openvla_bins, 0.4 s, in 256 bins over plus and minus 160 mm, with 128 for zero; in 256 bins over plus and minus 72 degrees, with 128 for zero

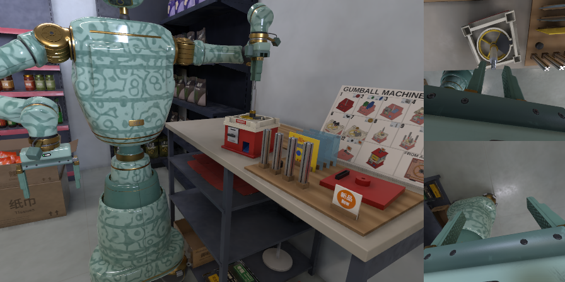R -445 132 686, -2 96 29, -86 13 -50, 110. L 165 -240 925, -3 96 29, 24 29 -93, 30. Base. Camera 1143, 3 -96 -29

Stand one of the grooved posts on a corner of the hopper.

130 57 106 128 128 128 255 135 134 60 128 128 128 69 128 128 128
